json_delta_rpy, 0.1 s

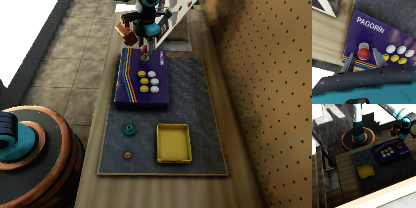R 741 28 119, 0 0 -100, 26 -97 0, 52. Camera 539 -540 600, 25 50 -83, 93 -35 8

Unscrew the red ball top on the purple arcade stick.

{}
